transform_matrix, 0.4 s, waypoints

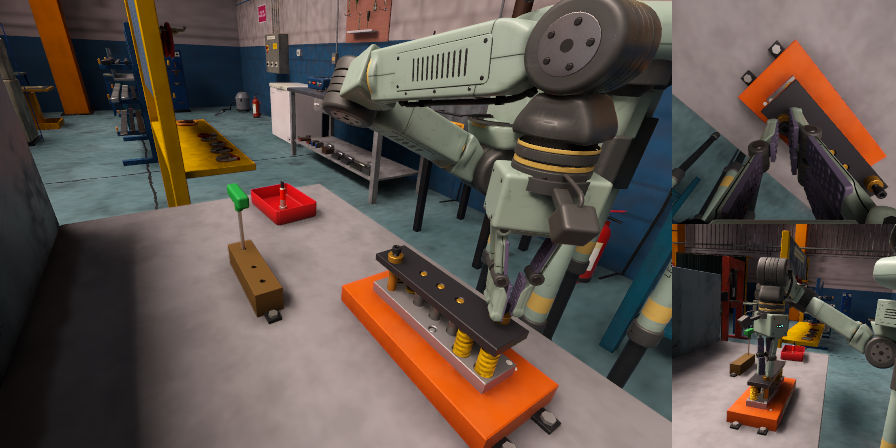R 331 431 133, 0 0 -100, 99 -12 -1, 10. Base. Camera 497 738 364, 8 -89 -45, -99 -10 3
matrix: 0.118 0.993 -0.005 0.331 0.993 -0.118 0.002 0.431 0.001 -0.005 -1.000 0.133; gripper: 0.010
base: 0.000 0.000 0.000

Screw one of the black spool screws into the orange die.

matrix: 0.847 0.531 -0.002 0.331 0.531 -0.847 0.004 0.432 0.000 -0.005 -1.000 0.133; gripper: 0.000
